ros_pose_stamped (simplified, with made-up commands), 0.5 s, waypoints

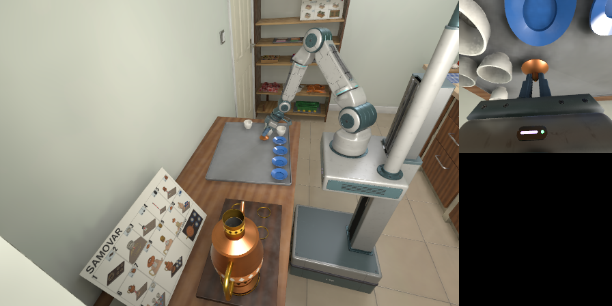R 488 -210 54, 48 3 -88, -7 100 0, 13. Camera 304 965 827, 27 -75 -61, -96 -28 -8
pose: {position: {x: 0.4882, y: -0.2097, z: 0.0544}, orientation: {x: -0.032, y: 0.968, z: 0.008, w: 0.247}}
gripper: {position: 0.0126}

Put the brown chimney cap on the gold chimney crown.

pose: {position: {x: 0.4781, y: -0.0501, z: 0.1475}, orientation: {x: -0.123, y: 0.961, z: 0.031, w: 0.245}}
gripper: {position: 0.0000}
